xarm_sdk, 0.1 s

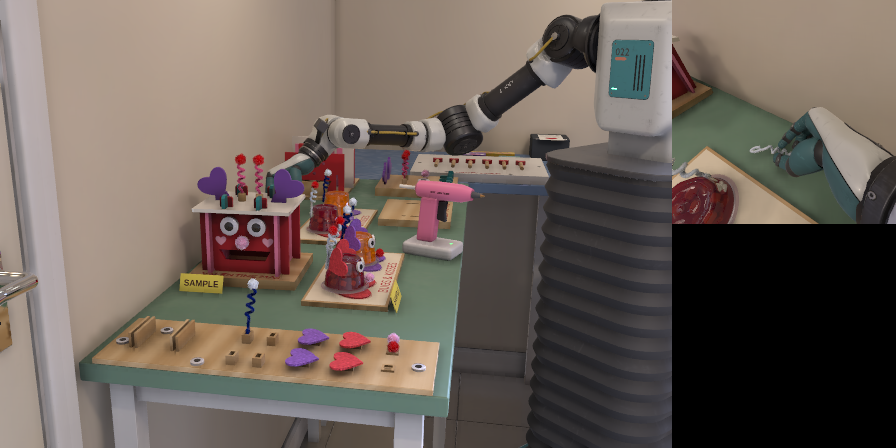R 538 -530 36, 31 39 -87, 80 -60 1, 2, tips 15 34 125, 16 58 126, 6 44 74, -11 40 66, -21 39 59. Base. Camera 1346 811 434, -56 -78 -27, -81 58 0
arm.set_servo_cartesian([537.9, -530.1, 36.2, 179.1, -29.9, 53.7])
arm.set_gripper_position(15)
arm.move_thumb(14.8, 34.4, 124.7)
arm.move_index(15.8, 58.3, 125.6)
arm.move_middle(6.1, 44.0, 74.3)
arm.move_ring(-10.5, 40.0, 65.7)
arm.move_little(-21.2, 38.9, 59.2)
base.move(0.0, 0.0, 0.0)

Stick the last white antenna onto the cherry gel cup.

arm.set_servo_cartesian([538.2, -529.2, 36.4, 179.3, -30.0, 53.8])
arm.set_gripper_position(0)
arm.move_thumb(15.8, 44.4, 121.7)
arm.move_index(17.8, 48.3, 122.6)
arm.move_middle(6.1, 44.0, 71.3)
arm.move_ring(-9.5, 41.0, 63.7)
arm.move_little(-21.2, 39.9, 57.2)
base.move(-0.2, 0.1, 0.0)
